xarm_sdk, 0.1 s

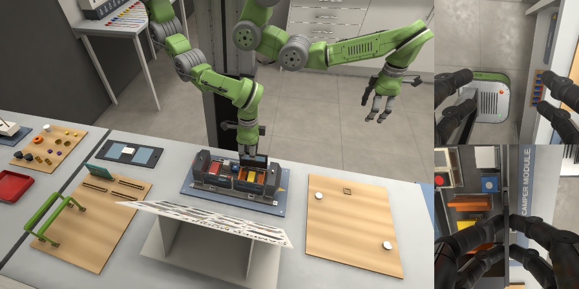R 372 205 119, -1 6 -100, -100 -2 1, 0, tips 19 -7 146, 18 8 146, -18 8 146, -18 -8 146. L 150 590 200, 0 0 -100, 100 5 0, 69, tips 18 43 147, 18 -42 146, -18 -42 147, -18 42 146. Base. Camera 909 287 776, -63 -23 -74, -28 96 -6
right.set_servo_cartesian([372.0, 204.8, 119.3, 179.4, 3.4, -89.1])
right.set_gripper_position(0)
right.move_thumb(18.5, -7.3, 146.2)
right.move_index(18.4, 8.1, 146.2)
right.move_middle(-18.4, 7.5, 146.4)
right.move_ring(-18.4, -7.9, 146.0)
left.set_servo_cartesian([149.7, 590.2, 199.5, 179.7, -0.2, 92.8])
left.set_gripper_position(465)
left.move_thumb(18.4, 42.6, 146.8)
left.move_index(18.4, -42.4, 146.4)
left.move_middle(-18.4, -42.3, 147.0)
left.move_ring(-18.4, 42.4, 146.4)
base.move(0.0, 0.0, 0.0)

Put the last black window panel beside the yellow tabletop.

right.set_servo_cartesian([372.3, 205.4, 117.5, 179.5, 3.5, -89.1])
right.move_thumb(18.5, 5.5, 140.4)
right.move_index(18.4, -10.9, 137.0)
right.move_middle(-18.4, -10.6, 136.7)
right.move_ring(-18.4, 9.8, 136.4)
left.set_servo_cartesian([149.7, 590.3, 199.4, 179.7, -0.2, 92.8])
left.set_gripper_position(468)
left.move_thumb(18.4, 42.8, 146.8)
left.move_index(18.4, -42.7, 146.4)
left.move_middle(-18.4, -42.6, 147.0)
left.move_ring(-18.4, 42.7, 146.4)
base.move(0.0, -0.1, 0.0)
